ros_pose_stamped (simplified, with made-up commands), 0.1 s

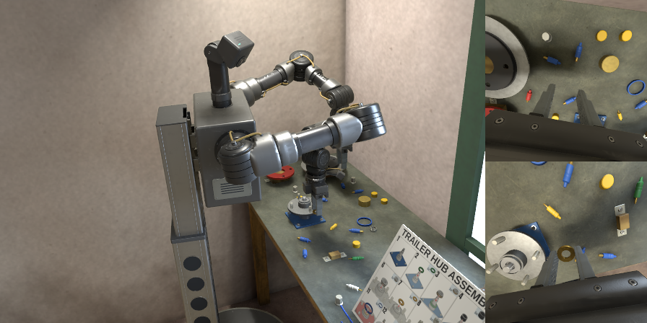R 344 -26 106, 0 -1 -100, 9 -100 1, 30. L 519 239 141, 0 0 -100, 6 -100 0, 39. Base. Camera -2 -1384 971, 7 90 -43, 99 -11 -9
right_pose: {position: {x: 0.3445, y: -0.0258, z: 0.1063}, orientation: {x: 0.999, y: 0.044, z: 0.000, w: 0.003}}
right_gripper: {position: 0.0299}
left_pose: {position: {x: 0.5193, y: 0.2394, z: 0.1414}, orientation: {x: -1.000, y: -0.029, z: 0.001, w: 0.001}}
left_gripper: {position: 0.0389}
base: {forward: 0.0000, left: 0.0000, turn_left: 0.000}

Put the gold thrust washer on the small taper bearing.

right_pose: {position: {x: 0.3349, y: 0.0361, z: 0.1207}, orientation: {x: 0.999, y: 0.048, z: 0.000, w: 0.003}}
right_gripper: {position: 0.0239}
left_pose: {position: {x: 0.5191, y: 0.2396, z: 0.1416}, orientation: {x: -1.000, y: -0.029, z: 0.000, w: 0.001}}
base: {forward: 0.0001, left: 0.0000, turn_left: 0.000}
